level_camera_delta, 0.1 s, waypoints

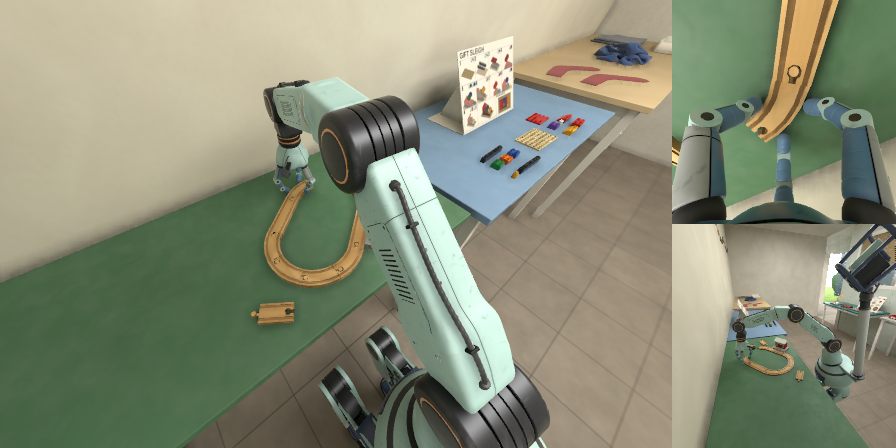R -124 483 576, 0 100 1, -85 -1 53, 53, tips 0 -37 147, 28 17 146, -29 17 146. Base. Camera 504, 0 76 65, 100 0 0

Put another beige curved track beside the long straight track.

R502477501500500500514t500494500i507504500m494503500 B500500500
